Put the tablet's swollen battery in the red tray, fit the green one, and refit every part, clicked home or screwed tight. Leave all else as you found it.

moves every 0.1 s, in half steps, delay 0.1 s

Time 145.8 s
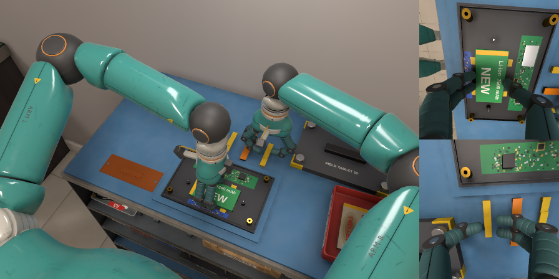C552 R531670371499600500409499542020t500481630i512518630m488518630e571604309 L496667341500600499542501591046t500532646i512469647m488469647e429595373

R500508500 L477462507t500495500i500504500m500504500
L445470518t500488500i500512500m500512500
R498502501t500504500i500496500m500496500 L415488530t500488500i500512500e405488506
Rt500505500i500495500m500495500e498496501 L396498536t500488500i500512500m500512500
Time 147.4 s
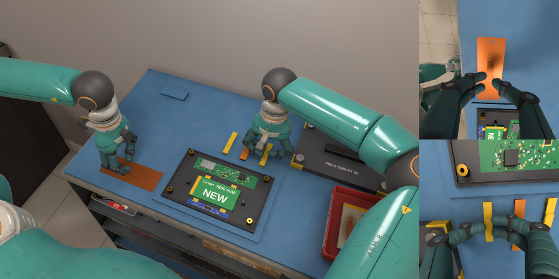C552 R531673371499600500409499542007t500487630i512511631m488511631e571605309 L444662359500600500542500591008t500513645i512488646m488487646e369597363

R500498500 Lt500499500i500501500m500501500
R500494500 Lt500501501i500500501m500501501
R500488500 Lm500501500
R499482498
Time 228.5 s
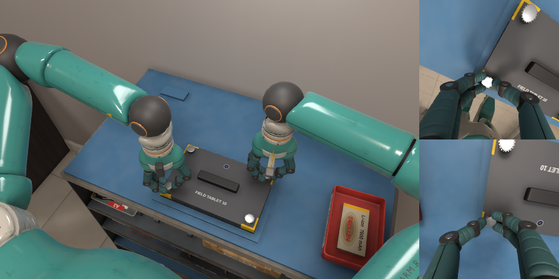C552 R529663350500600500405500531008t500487645i512512647m488513646e581603298 L470664344500600500600500490008t500513645i512487646m488488646e402596375

R498500501500614500500 L497500499501614502500e501512504
R498500501500614500500 L497500499500616500500
R496500501499614498500e496484499 L498500501500614500500
R496500501499616498500 L498500501501614502500
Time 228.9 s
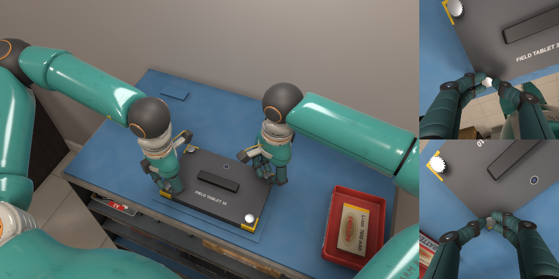C552 R528663350500600500463500593008t500487645i512512647m488513646e581601297 L470664343500600500556500417008t500513645i512487646m488488646e403599376

R496500501500616500500 L498500501501616502500e499514504
R496500501500614500500e496486499 L496500501500616500500
R496500501500614500500 L496500501500614500500
R497500503500616500500e492482501 L497500503501614502500e499512504
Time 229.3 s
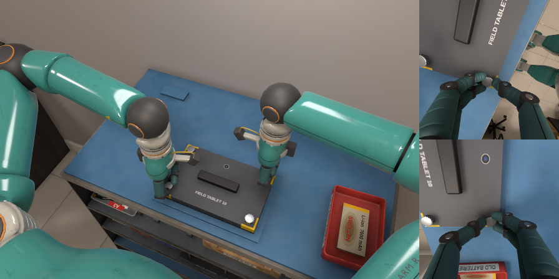C552 R528663350500600500548500588008t500487645i512512647m488513646e579598297 L469664343500600500473500404008t500513645i512487646m488488646e402603377

R497500503498616501500 L497500503501616502500
R497500503498614501500 L497500503500616500500
R497500503499614498500e492484501 L499500503500616500500e499510504
R499500503499612498500 L499500503501612502500
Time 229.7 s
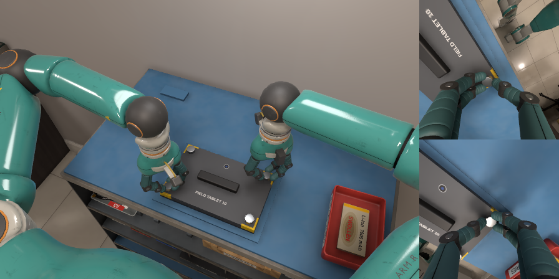C552 R527663351500600500598500520008t500487645i512512647m488513646e578595297 L469664344500600500409500460008t500513645i512487646m488488646e402606378

R499500503500596500500 L499500503501594502500
R499500503500574500500e494486500 L499500503500572500500
R498500501500542500500 L499500503500542500500
hold
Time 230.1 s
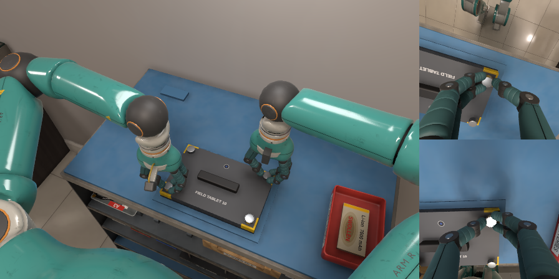C552 R528663351500600500590500456008t500487645i512512647m488513646e577592297 L469664344500600500402500522008t500513645i512487646m488488646e402609378

hold
hold
Rt500508497i500494498m500494498 Lt500492497i500506498m500506498
R498500501500494500500t500499500i500499500m500499500 L498500501500494500500t500501500i500501500m500501500
R497500499500470500500t500498500i500501500m500501500 L498500501500470500500t500502500i500499500m500499500
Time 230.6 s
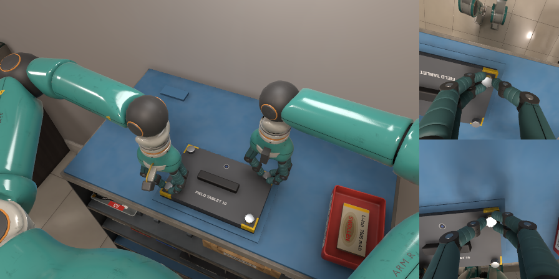C552 R527663351500600500589500454009t500487645i512513647m488514647e577591297 L469664344500600500403500524009t500513645i512486646m488487646e402609378

R497500499500440500500t500497500i500502500m500502500 L499500498500442500500t500503500i500498500m500498500e499490498
R497502499501412502500t500497500i500503500m500504500 L499502498500414500500t500503500i500496500m500497500
R499502498501394502500t500494500i500506499m500506500e504512501 L499502498500394500500t500505500i500495500m500495500e499484496
R501500497500386500500m500506499 L501500497499388498500i500494500m500495500
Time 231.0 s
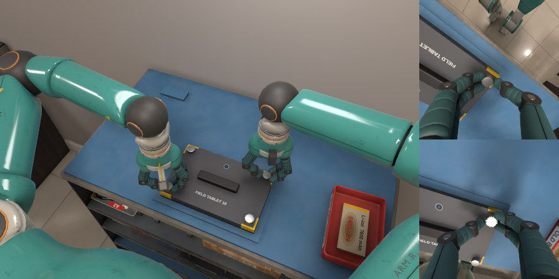C552 R527663351500600500600500504016t500484645i512517648m488517647e577593297 L469664344500600500404500473016t500517645i512483647m488484647e402607378

R501498497500386500500 L501498497499386498500t500504500i500497500
R503500497500386500500i500501500m500501500 L503500497499384498500t500502500i500499500e499480496
R504500499500386500500m500499500 L504500499500386500500
R504500499500384500500e506510498 L504498499500386500500
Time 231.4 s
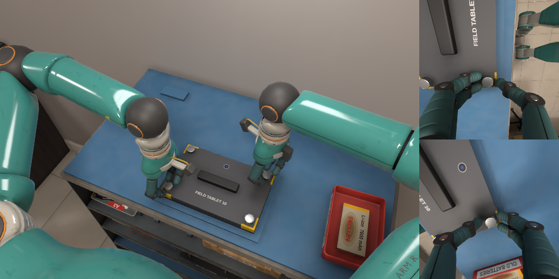C552 R527663350500600500561500579025t500479645i512521647m488522646e579597297 L469664343500600500458500409024t500521645i512479647m488480647e402604377

R502500499501384502500 L504500499499386498500
R502500499501384502500m500499500 L503500501499384498500
R504500501500386500500 L503500501500386500500e501480496
R504500501500386500500e503510501 L503500501500386500500
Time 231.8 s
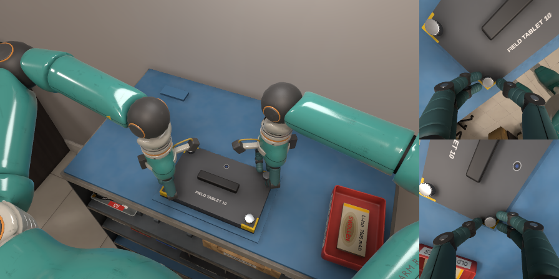C552 R528663350500600500477500597024t500479645i512520647m488521646e580600297 L470664343500600500543500410024t500521645i512479647m488480647e403601376

R503500501500386500500 L503500501499386498500
R501500502500386500500 L501500504499386498500
R501502502500386500500e501508502 L499500504500386500500
R501500504501386502500 L501500502500384500500e498480494
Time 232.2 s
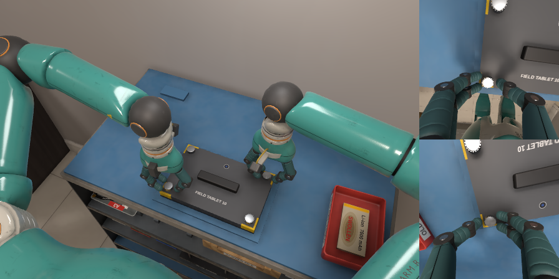C552 R528663350500600500411500546024t500479645i512520647m488520646e581603298 L470664344500600500597500475024t500521645i512479647m488480647e403597375

R501498504501386502500 L501500502499384498500
R499500503500384500500 L501498502499386498500
R499502503502386499500 L499500503500386500500e499488496
R499500503501384502500 L497500503500384500500
